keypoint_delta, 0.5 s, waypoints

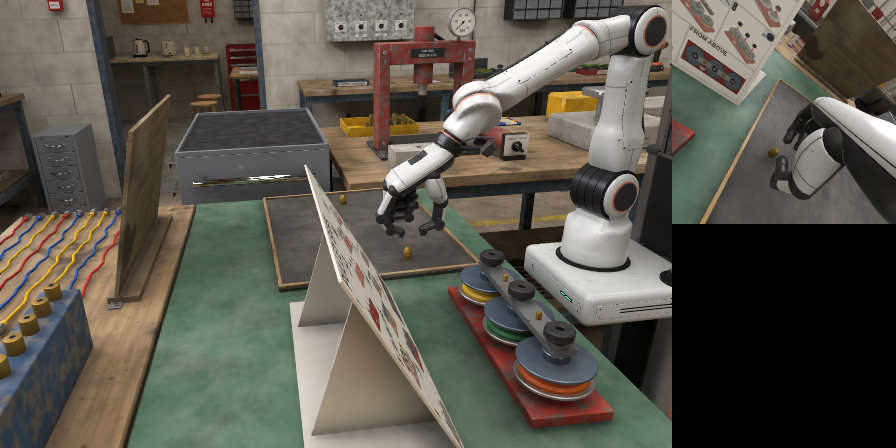R 149 441 1017, 2 100 1, -99 2 -10, 14, tips 24 42 155, 25 92 157, 9 62 105, -14 57 94, -30 55 85. Base. Camera 501, -1 37 93, 100 3 0

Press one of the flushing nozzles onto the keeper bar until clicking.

R498517505493500499502499499t500500500i499500500m500500500r500500499l500500499 B500500500
